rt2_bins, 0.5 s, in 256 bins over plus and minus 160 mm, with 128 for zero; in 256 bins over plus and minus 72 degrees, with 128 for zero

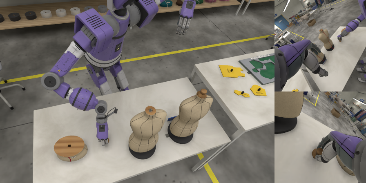R 329 -406 747, 0 0 -100, 70 -72 0, 23, tips 15 26 124, 23 64 125, 6 65 125, -10 40 62. L 342 174 1268, -8 -5 -100, -53 85 0, 77, tips 15 -1 125, 21 -93 126, 4 -93 126, -12 -93 122. Base. Camera 715 -674 1788, -36 51 -78, 76 65 7

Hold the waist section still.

0 128 128 136 128 128 128 232 128 128 128 128 128 128 128 128 128 128 129 125 124 129 118 126 131 131 49 128 128 128 128 128 128 128 128 128 128 128 128 128 128 128
